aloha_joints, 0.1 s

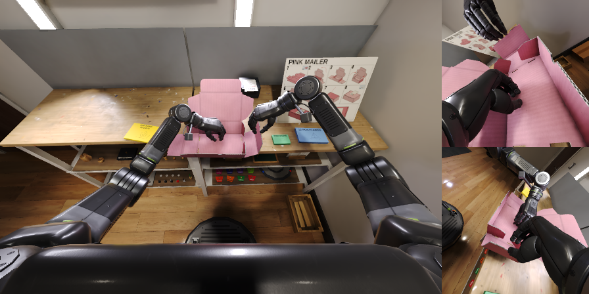R joints 49 36 -37 91 86 -85 -50, 474 -156 124, 1 5 -100, 7 100 6, 13, tips 15 31 124, 21 59 125, 4 60 125, -12 60 122, -28 63 110. L joints 40 13 -33 75 68 -72 -55, 511 15 21, 4 -19 -98, -16 97 -19, 11, tips 15 -34 125, 21 -60 126, 4 -60 125, -13 -61 121, -27 -63 109. Torso joints 308. Base. Head 0 54. Camera 77 -2 587, 56 0 -83, 0 -100 0
[0.697, 0.223, -0.571, 1.304, 1.182, -1.263, -0.961, 0.11, 0.015, -0.034, 0.125, 0.021, -0.060, 0.126, 0.004, -0.060, 0.125, -0.013, -0.061, 0.121, -0.027, -0.063, 0.109, 0.858, 0.634, -0.644, 1.585, 1.507, -1.491, -0.868, 0.14, 0.015, 0.031, 0.124, 0.021, 0.059, 0.125, 0.004, 0.060, 0.125, -0.012, 0.060, 0.122, -0.028, 0.063, 0.110, 0.308, 0.000, 0.000, 0.000, -0.002, 0.944]

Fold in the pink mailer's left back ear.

[0.681, 0.220, -0.573, 1.284, 1.184, -1.251, -0.983, 0.23, 0.017, -0.024, 0.126, 0.022, -0.061, 0.125, 0.004, -0.060, 0.125, -0.013, -0.061, 0.121, -0.027, -0.063, 0.109, 0.858, 0.608, -0.617, 1.649, 1.492, -1.436, -0.735, 0.13, 0.015, 0.033, 0.124, 0.021, 0.061, 0.125, 0.004, 0.060, 0.125, -0.012, 0.061, 0.122, -0.028, 0.063, 0.109, 0.307, 0.000, 0.000, 0.000, -0.001, 0.944]
